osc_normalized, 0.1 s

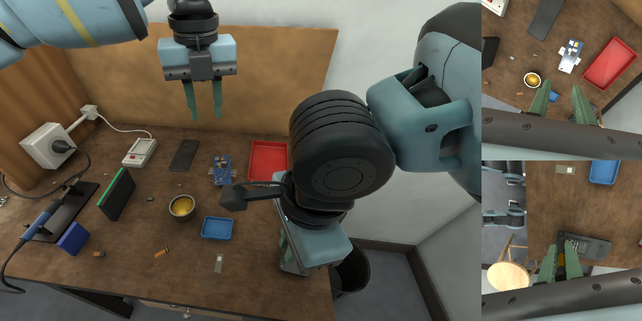R 377 -45 88, 0 1 -100, 94 35 0, 12. L 567 122 196, 0 0 -100, 35 -94 0, 32. Base. Head 8 45. Camera 236 11 410, 70 10 -71, 14 -99 0

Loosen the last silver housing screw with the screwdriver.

[0.000, 0.000, 0.000, 0.000, 0.000, 0.000, 1.00, 0.000, 0.000, 0.000, 0.000, 0.000, 0.000, 0.41, 0.000, 0.000, 0.000, 0.000, 0.000]
